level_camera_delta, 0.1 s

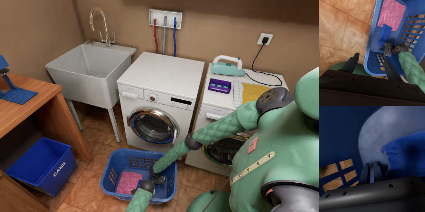R 77 1521 579, 35 88 -32, -89 42 17, 11. L -29 1160 402, 4 98 20, 11 -20 97, 71. Camera 1549, 2 68 74, 100 -3 0

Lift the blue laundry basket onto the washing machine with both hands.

R497496498501502498503 L500500500
